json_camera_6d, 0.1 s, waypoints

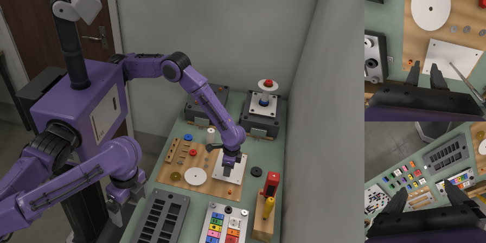R -140 231 820, -1 75 67, 55 -55 63, 94. L 192 208 1283, -1 74 67, 28 -64 71, 29. Base. Camera 1092, 1 -75 -66
{"right": {"position": [-0.140, 0.231, 0.820], "rotation": [-0.833, -0.373, 0.408, 0.553, -0.551, 0.625], "gripper": 0.094}, "left": {"position": [0.192, 0.208, 1.283], "rotation": [-0.961, -0.195, 0.197, 0.277, -0.643, 0.714], "gripper": 0.029}, "base": [0.000, 0.000, 0.000]}

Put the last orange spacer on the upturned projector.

{"right": {"position": [-0.140, 0.231, 0.820], "rotation": [-0.836, -0.372, 0.404, 0.549, -0.551, 0.628], "gripper": 0.094}, "left": {"position": [0.204, 0.259, 1.261], "rotation": [-0.958, -0.197, 0.208, 0.286, -0.634, 0.718], "gripper": 0.029}, "base": [0.000, 0.000, 0.000]}
